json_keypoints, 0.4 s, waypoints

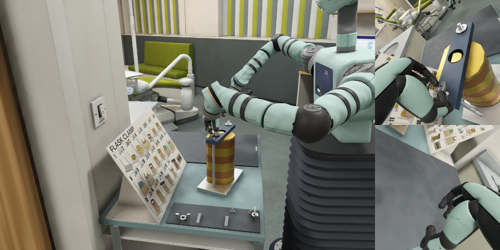R 440 -359 881, 0 0 -100, 77 64 0, 21, tips 13 16 91, 14 63 91, 6 36 63. L 511 169 988, -9 -5 -99, -40 92 -1, 8, tips 18 -27 87, 14 -56 94, 5 -38 53. Base. Camera 500 1138 1396, 10 -93 -35, -100 -9 -4
{"right": {"points": [440.2, -358.7, 1000.6, 424.1, -372.2, 880.7, 455.8, -345.7, 880.6], "thumb": [13.1, 15.7, 90.8], "index": [13.6, 63.0, 91.2], "middle": [5.6, 36.3, 62.6]}, "left": {"points": [522.0, 174.8, 1107.1, 505.5, 181.7, 987.7, 516.6, 156.4, 987.8], "thumb": [17.6, -26.8, 87.2], "index": [14.3, -56.4, 93.5], "middle": [5.4, -37.7, 53.1]}, "base": [0.0, 0.0, 0.000]}

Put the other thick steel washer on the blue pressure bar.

{"right": {"points": [440.1, -359.1, 1000.6, 423.9, -372.6, 880.6, 455.9, -345.9, 880.5], "thumb": [13.3, 15.2, 90.0], "index": [13.6, 62.8, 91.4], "middle": [5.6, 36.3, 62.7]}, "left": {"points": [521.7, 174.0, 1097.9, 506.6, 177.4, 978.5, 514.6, 159.1, 978.6], "thumb": [18.7, -40.7, 83.3], "index": [19.0, -36.3, 80.4], "middle": [5.4, -37.7, 53.0]}, "base": [0.1, -0.2, 0.000]}
